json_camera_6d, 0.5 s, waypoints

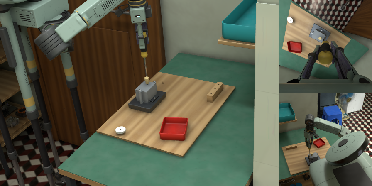R 11 -193 1751, 12 85 52, 5 -53 85, 31. Base. Camera 1008, -11 -85 -52
{"arm": {"position": [0.011, -0.193, 1.751], "rotation": [-0.992, 0.076, 0.105, 0.049, -0.527, 0.849], "gripper": 0.031}, "base": [0.000, 0.000, 0.000]}

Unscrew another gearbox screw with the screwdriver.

{"arm": {"position": [0.010, -0.200, 1.746], "rotation": [-0.924, -0.100, 0.370, 0.365, -0.524, 0.770], "gripper": 0.000}, "base": [0.000, 0.000, 0.000]}
